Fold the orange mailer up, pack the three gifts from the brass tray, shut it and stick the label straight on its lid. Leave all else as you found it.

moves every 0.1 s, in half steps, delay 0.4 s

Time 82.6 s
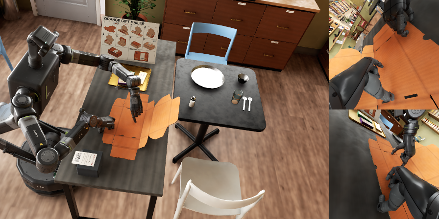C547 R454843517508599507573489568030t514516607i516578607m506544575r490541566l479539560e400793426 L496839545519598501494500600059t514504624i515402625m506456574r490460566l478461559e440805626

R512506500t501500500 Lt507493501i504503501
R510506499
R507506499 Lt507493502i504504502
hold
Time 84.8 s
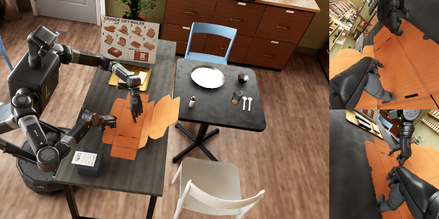C547 R458838516508599507573489568030t516516607i516578607m506544575r490541566l479539560e401790426 L496839545519598501494500600059t515504624i515402625m506456574r490460566l478461559e440805626

R489510503
R474524506 Lt509488502i503509502
R475530504 Li502509502
R489524503
R503514499 Li502510502
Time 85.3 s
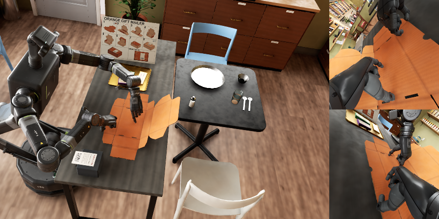C547 R457839516508599507573489568030t516516607i516578607m506544575r490541566l479539560e401791426 L496839544519598501494500600060t515504624i515402625m506456574r490460566l478461559e440805626

R510508499 Lt509487501
R514508499e505496503
R516508500
R514508499 Li503511502
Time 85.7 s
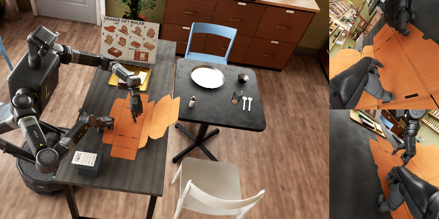C547 R454843517508599507573489568030t516516607i516578607m506544575r490541566l479539560e399793426 L496839544519598501494500600059t515504624i515402625m506456574r490460566l478461559e440805626

hold
hold
Rt498500500 Lt510487502i503512502
R505506498 L497536505
